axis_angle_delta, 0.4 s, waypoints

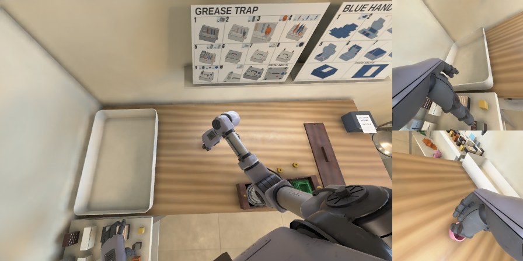R 387 -237 879, 0 -10 -100, -1 100 -10, 14, tips 15 32 124, 22 62 125, 5 61 125, -11 40 66, -27 37 59. L 224 271 1000, 12 0 -99, -99 0 -12, 96, tips 15 12 123, 26 -105 124, 5 -106 125, -16 -106 122, -40 -102 103. Base. Head -31 68. Camera 209 -30 1731, 33 -20 -92, -52 -85 0

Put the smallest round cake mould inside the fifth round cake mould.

right position: 3.9 2.1 -0.3; rotation: -1.00 -0.06 0.01 1.5; gripper: 1.5; thumb: 0.0 0.0 0.0; index: 0.0 0.0 0.0; middle: 0.0 0.1 0.0; ring: 0.0 0.0 0.0; little: 0.0 0.0 0.0
left position: 0.0 0.0 0.0; rotation: -0.94 0.23 -0.24 0.2
base: 0.0 0.0 0.0
head: 0.2 0.0
